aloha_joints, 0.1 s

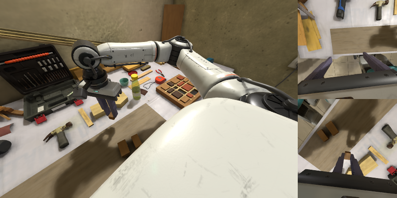R joints 90 38 -83 107 -88 97 -50, 430 -141 99, 0 0 -100, 87 49 1, 24. L joints 116 74 -84 121 113 -112 51, 330 331 225, 0 0 -100, 0 -100 0, 128. Torso joints 362. Base. Camera 125 -59 462, 48 -51 -71, -73 -68 0
[2.022, 1.297, -1.467, 2.104, 1.970, -1.954, 0.891, 1.00, 1.576, 0.655, -1.443, 1.871, -1.531, 1.690, -0.868, 0.19, 0.362, 0.000, 0.000, 0.000]

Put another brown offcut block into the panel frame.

[2.021, 1.297, -1.468, 2.104, 1.969, -1.954, 0.891, 1.00, 1.564, 0.819, -1.430, 1.947, -1.523, 1.703, -0.877, 0.00, 0.362, 0.000, 0.000, 0.000]
